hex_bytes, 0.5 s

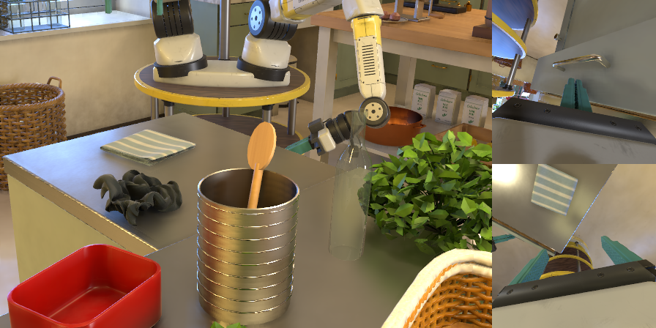R -258 228 1540, 0 100 0, -100 0 0, 110. L 107 587 1527, -86 50 8, -9 0 -100, 3. Camera 687, 1 37 93, 100 -3 0

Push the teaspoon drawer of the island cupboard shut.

80080080080080080000070DA3A9A7800800800F0B
